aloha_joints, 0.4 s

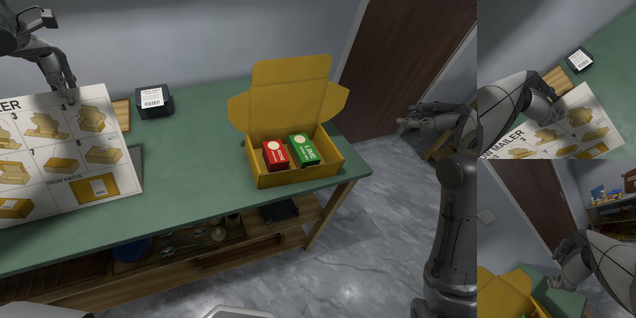R joints 15 22 9 140 17 -87 85, 592 -330 225, 65 59 -48, 67 -74 -1, 37, tips 14 24 134, 25 77 135, 6 78 136, -11 78 131. L joints 85 102 -82 126 81 -72 71, 538 459 248, -19 -9 -98, -89 -41 21, 1, tips 16 -38 134, 25 -55 136, 1 -55 136, -12 -56 131. Torso joints 626. Base. Camera 131 11 561, 64 8 -76, 12 -99 0
[1.492, 1.772, -1.425, 2.192, 1.417, -1.265, 1.236, 0.01, 0.016, -0.038, 0.134, 0.025, -0.055, 0.136, 0.001, -0.055, 0.136, -0.012, -0.056, 0.131, 0.257, 0.377, 0.155, 2.437, 0.305, -1.514, 1.478, 0.36, 0.014, 0.024, 0.134, 0.025, 0.077, 0.135, 0.006, 0.078, 0.136, -0.011, 0.078, 0.131, 0.626, 0.000, 0.000, 0.000]

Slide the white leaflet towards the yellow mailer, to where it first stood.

[1.492, 1.772, -1.425, 2.194, 1.414, -1.267, 1.239, 0.17, 0.015, -0.031, 0.134, 0.025, -0.069, 0.136, 0.003, -0.067, 0.136, -0.012, -0.067, 0.131, 0.257, 0.377, 0.155, 2.437, 0.305, -1.514, 1.478, 0.36, 0.015, 0.024, 0.134, 0.025, 0.077, 0.135, 0.006, 0.078, 0.136, -0.011, 0.079, 0.131, 0.626, 0.000, 0.000, 0.000]
